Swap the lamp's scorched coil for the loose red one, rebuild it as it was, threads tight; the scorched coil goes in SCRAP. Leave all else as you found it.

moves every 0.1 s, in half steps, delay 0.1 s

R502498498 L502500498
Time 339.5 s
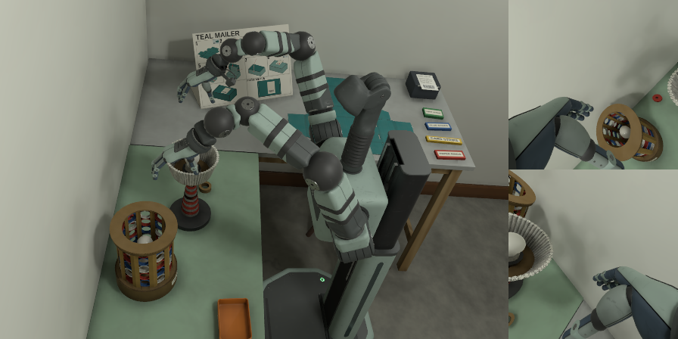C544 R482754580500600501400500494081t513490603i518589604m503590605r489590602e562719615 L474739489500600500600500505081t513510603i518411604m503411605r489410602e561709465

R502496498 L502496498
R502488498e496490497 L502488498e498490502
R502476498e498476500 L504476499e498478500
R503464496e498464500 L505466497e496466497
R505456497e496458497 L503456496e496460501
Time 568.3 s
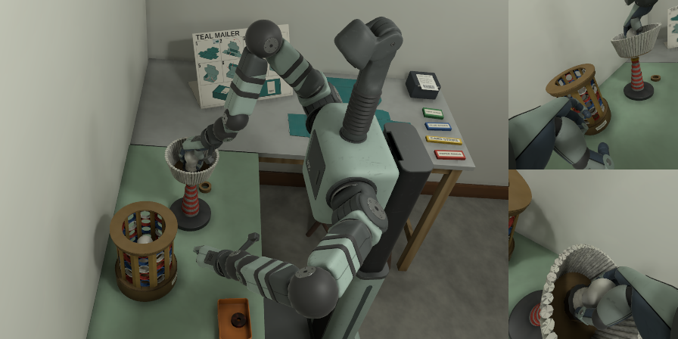C544 R483783538501600500416501554031t514519604i518562605m502561606r490556602e524670536 L502790459517589543593500463031t513490591i513430591m505464562r492466555e546703382

R500500502498614500500t501524492i499484496
R500500502500614500500t501526492i499483496m501491498
R502500502500612498500t502529490i500482495m501490497
R502500502498612498500t503529490
R501500504498612500500
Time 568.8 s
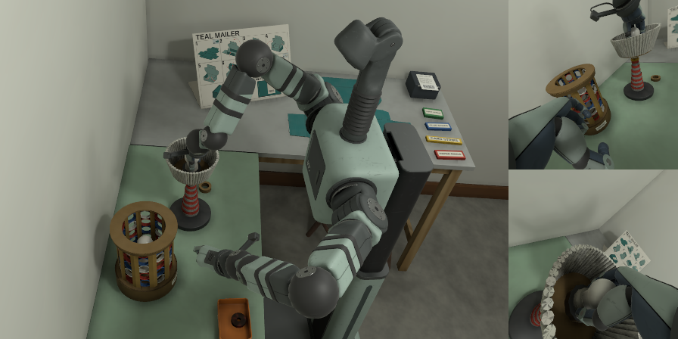C544 R482783538500600500501500600031t512518604i518562605m503562605r490556602e518679528 L502790459517589543593500463031t513490591i513430591m505464562r492466555e546703382

R501500504498612500500t504527491i498482495
R501500504498610500500
R501500504498608500500
R501500504500598500500
R501500504500582498500
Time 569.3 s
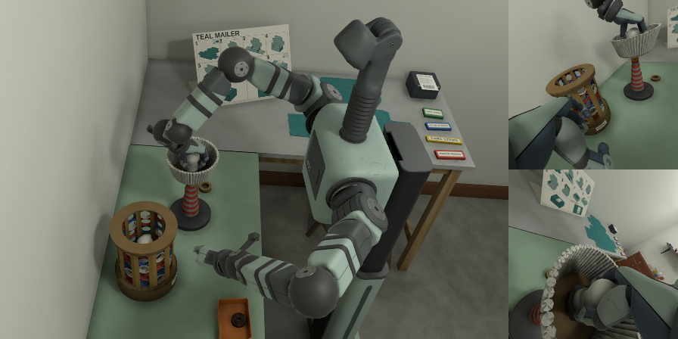C544 R482783538499600500580501560031t512519604i518562605m503562605r490556602e507690539 L502790459517589543593500463031t513490591i513430591m505464562r492466555e546703382

R501500504498560500500
R501500504498540500500
R501500504500518502500
R502500502500504502500
hold
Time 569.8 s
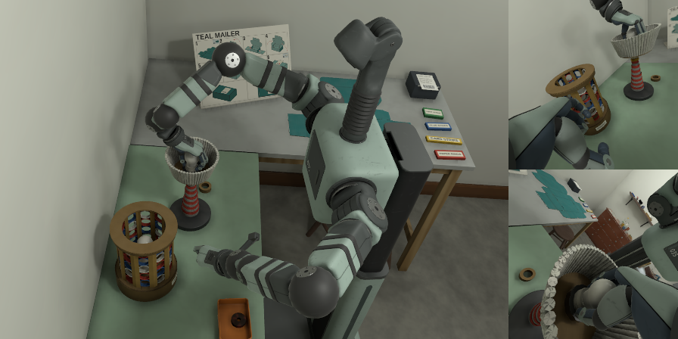C544 R482783538500600501600500505031t512519604i517562605m503562605r490556602e504696552 L502790459517589543593500463031t513490591i513430591m505464562r492466555e546703382

hold
R501498504500496500500t503519495i500488497m501493498
R502496502500492500500t501506499i500496499m500498499
R502494502500484502500t500499500i500501500m500501500
R503492505500472502500r500501500
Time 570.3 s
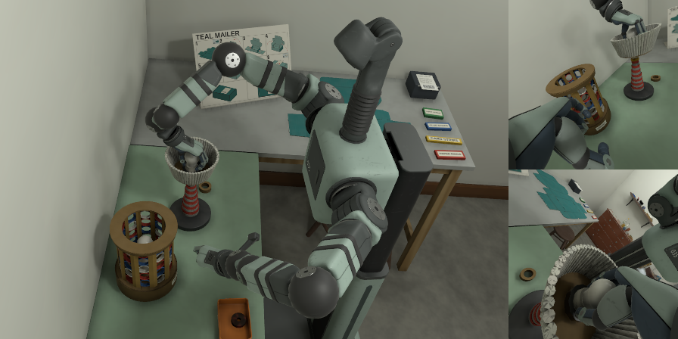C544 R482782538500600501600500507032t513518604i518563605m503562606r490556602e504695551 L502790459517589543593500463031t513490591i513430591m505464562r492466555e546703382

R504492503500450502500t499499500r500502500
R504496501500428500500t500499500i499500500m500500499
R502498498500408500500t500497500i500503500m500503500r500504500e527466417
R502498498500396500500t500492500i500507500m500507500r500509500
R504498501502390502500t500490500i500509500m501509500r500512500
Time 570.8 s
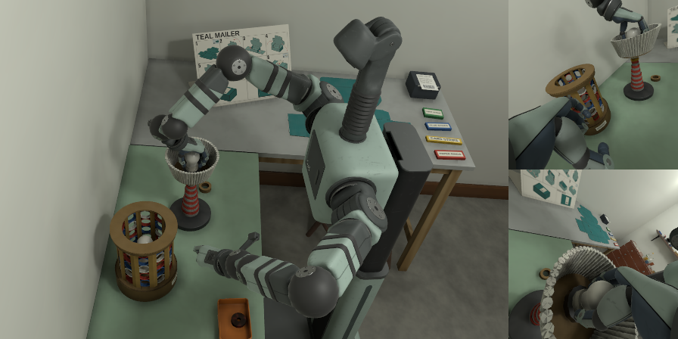C544 R482782538500600500583501556037t513515604i517565605m503565605r490558602e508689538 L502790459517589543593500463031t513490591i513430591m505464562r492466555e546703382

R504500503500388502500t500493500i500506500m501505500r500511500
R504500503500390502500t500497500i500502500
R504500503500390502500i500499500
R502498500500390502500
R502498500500390502500
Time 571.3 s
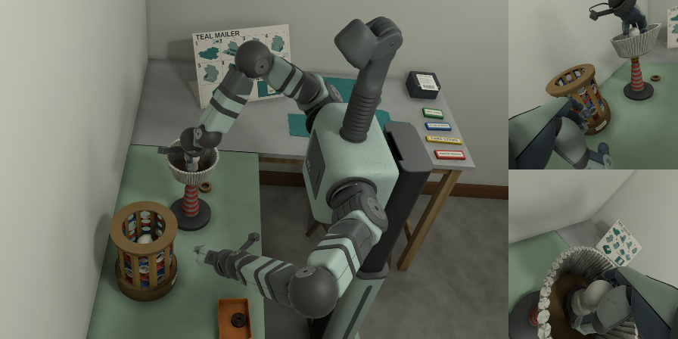C544 R482782538500600499497501600053t513507605i517573605m504572605r490572602e519677527 L502790459517589543593500463031t513490591i513430591m505464562r492466555e546703382

R502500500500390502500
R502500500500390502500
R502498502500396502500
R502500502500402502500e495484597
R501500504500408502500
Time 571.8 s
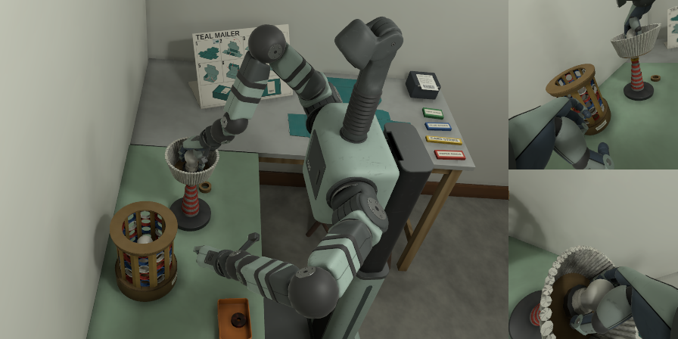C544 R483782537501600499415501552053t513507605i517572605m504572606r490572602e525669534 L502790459517589543593500463031t513490591i513430591m505464562r492466555e546703382

R501500504500416502500
R501498504502422502500
R502500502502422500500
R502500500502420500500
R502498502500416502500e516532596
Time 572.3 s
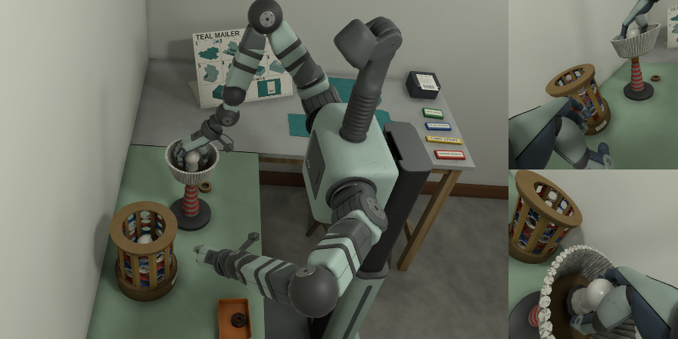C544 R483782538501600500401501486053t513507605i517572605m504572606r490572602e526670568 L502790459517589543593500463031t513490591i513430591m505464562r492466555e546703382

R504498503500406502500
R502498502500394502500
R502500500502390502500
R502500502502388502500
R502500500502388500500
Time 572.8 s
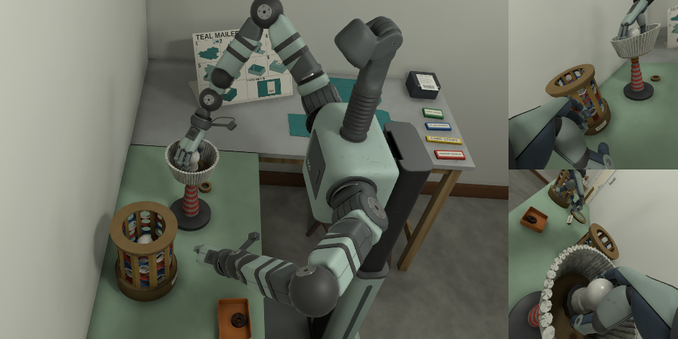C544 R483782538501600500453501412053t513507605i517572605m504572606r490572602e527677585 L502790459516589542593500463031t513490591i513430591m505464562r492466555e546703382

R504498501500388500500
R504498501500388500500
R504498501502388500500t500502500i500499500m500498500r500499500
R504498501502388500500t500505500i500495500m500495500r500495500
R504500501500390500500m500495500
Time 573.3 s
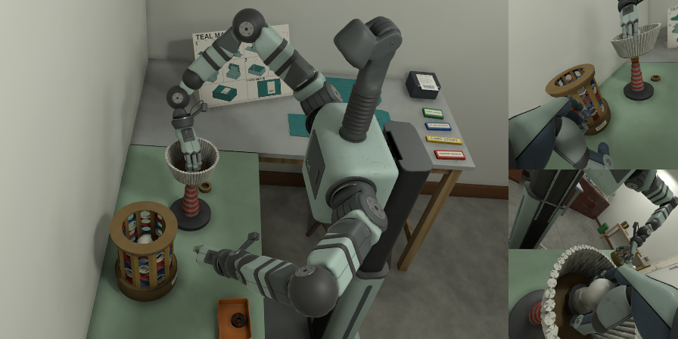C544 R482782538500600501551501414052t513507605i517572605m504572606r490572602e515683572 L502790459517589542593500463031t513490591i513430591m505464562r492466555e546703382

R502502500500390500500i500499500m500499500
R502502498502392500500t501513498i500493499m500496499r500495500
R502502498502400500500t500502500i500497500m500497500r500497500
R502504500500412500500t500502500i500495500m500495500r500495500
R502502500500432500500t499497500i500501500m500495500r500495500
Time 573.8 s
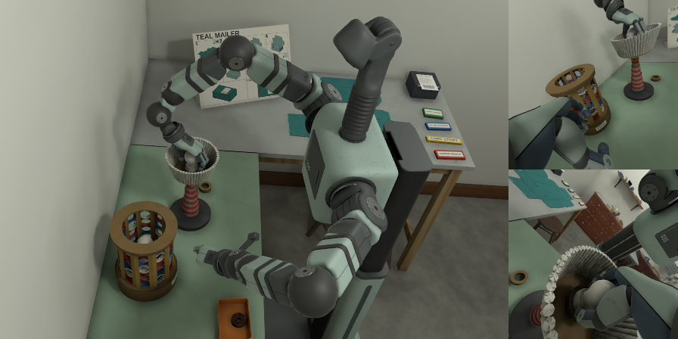C544 R482783538499600501600501494036t514517604i517565605m504566605r490565602e509687542 L502790459517589542593500463031t513490591i513430591m505464562r492466555e546703382

R502500502500454500500t499499500m500495500r500495500
R501500504500476500500t500509499i500495499m500498499
Rt502523495i500486498m500494498
Rt502526492i500484497m500493497
Rt502524493m500492498
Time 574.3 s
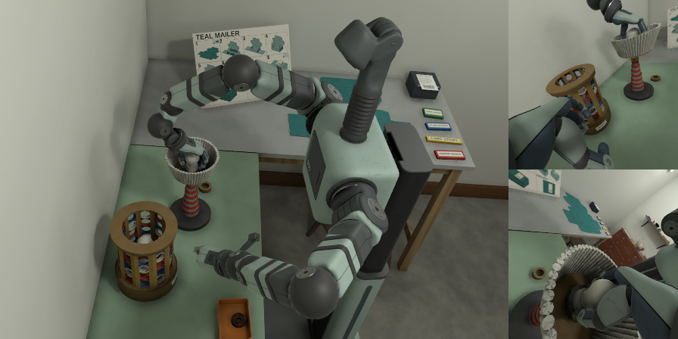C544 R482783538500600500595500531033t513517604i517563605m503563605r490559602e511689528 L502790459517589543593500463031t513490591i513430591m505464562r492466555e546703382

Rt502526491i500484496m501491497
R504500503t503529489i499481495m501489497
Rt504533486i499479494m501488496
Rt504532487
R504500503500502500500t503531488i499480495m500489497
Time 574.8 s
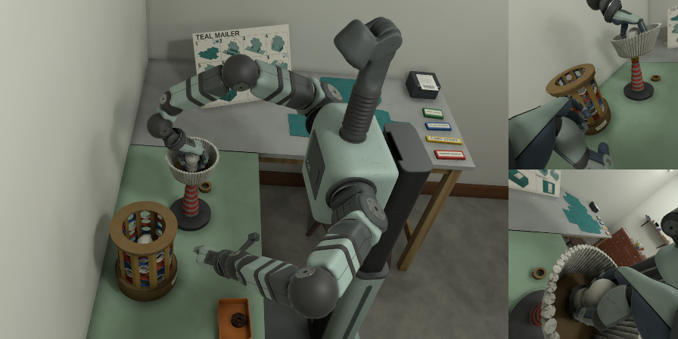C544 R482783538500600500595500531031t513519604i518562605m503563605r490559602e511689528 L502790459517589543593500463031t513490591i513430591m505464562r492466555e546703382

R504500503500514500500t503532487i499479494m500488496
R501500504500530502500t503531488i499481495m501489497
R501500504500552502500t503528489i500482495
R503500505500572500500t503527490m501490497
R503502505498590500500t503526491i500483496
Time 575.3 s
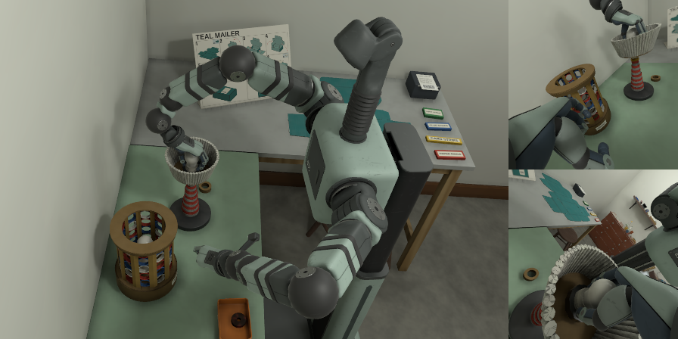C544 R482783538499600501600501503031t512519604i518562605m504563605r490559602e509688536 L502790459517589543593501463031t513490591i513430591m505464562r492466555e546703382

R503502505498602502500t503522493i499486497m500491498e506492627
R503502505498608502500t504525492i499484496m500490497
R503502505500610500500t504524492
R504502503500610500500
R504502503500608500500t504525492
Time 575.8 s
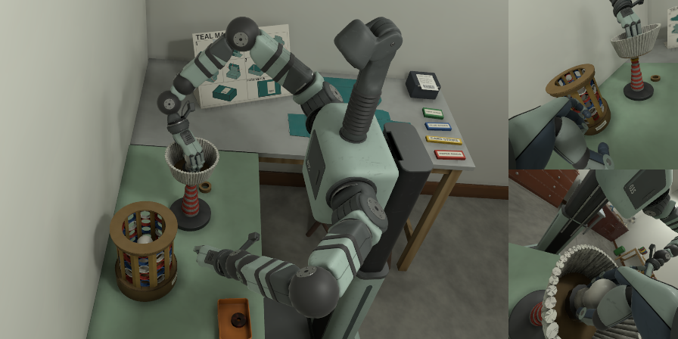C544 R483783538500600501562501421031t512519604i518563605m503563605r490559602e512685566 L502790459517589543593500463031t513490591i513430591m505464562r492466555e546703382

R504502503498610500500t504528490i499481495m501489497
R504502503498610500500t504530489
R504502501500610500500
R504502501500608498500m500488497
R502502500500608498500e524484512
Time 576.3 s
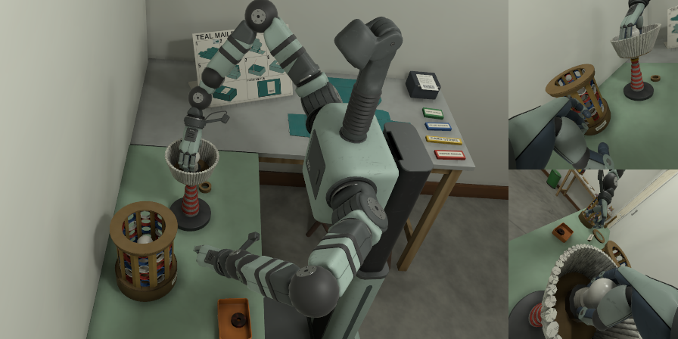C544 R483783538501600500468501405031t513519604i519563605m504563605r490559602e524680584 L502790459517589542593500463031t513490591i513430591m505464562r492466555e546703382

R502502500500608500500
R502502500502598500500
R502502500502590498500t504528490m501489497e479474431
R500502500500584498500
R500502500500578500500
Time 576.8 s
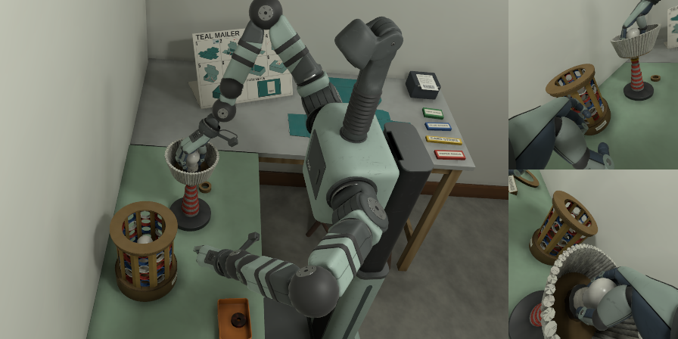C544 R483783538501600500409501459031t513519604i519563605m503563605r490559602e526674578 L502790459517589543593500463031t513490591i513430591m505464562r492466555e546703382

R502500500500576500500
R500502500500578500500
R500502500500584498500t503524492i498483496m500491498e493504367
R500500502500588498500t502520494i498486497m500492498
R500502502500596500500t503523493i498484496
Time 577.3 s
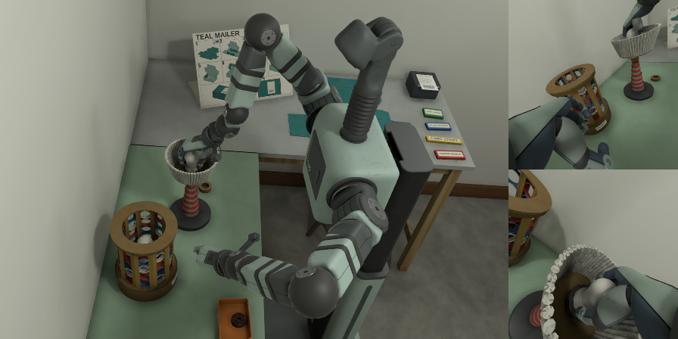C544 R483783537501600499407501537031t514519604i518563605m504563605r490559602e523669545 L502790459517589543593500463031t513490591i513430591m505464562r492466555e546703382

R499502504500606500500t503526491i498483495m500490497
R500500502498610500500t502524492i499484496m500492498
R499500504498610500500t502528490i499483495m501491497
R499500504498610500500t503531488i500481495m501490497
R501500504500608498500
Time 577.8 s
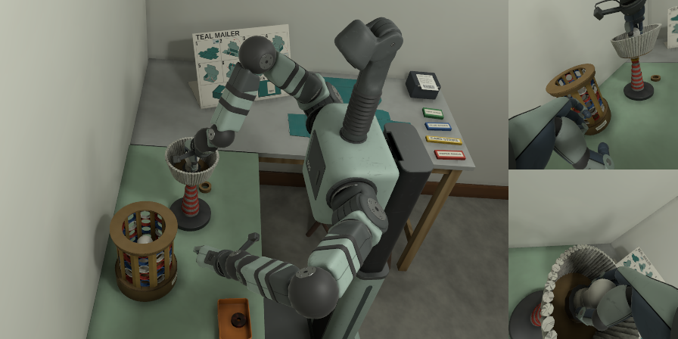C544 R482783537499600499476501597031t514519604i517562605m503562605r490559602e520676529 L502790459517589543593500463031t513490591i513430591m505464562r492466555e546703382

R501500504500608498500t503531488
R501500504498610500500
R501500506498608500500
R501500506498606500500t503529489
R501500504498596500500
